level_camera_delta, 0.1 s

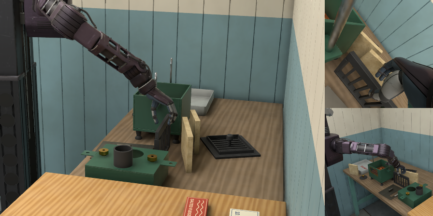R 17 553 1604, 1 100 -9, 100 -1 -3, 30, tips 13 18 105, 17 61 105, 3 61 105, -10 61 102, -23 63 92. Base. Camera 683, 1 30 95, 100 -3 0

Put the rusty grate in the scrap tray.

R500486500500500500501t500500500i500500500m500501500r500500500l500500500 B500500500
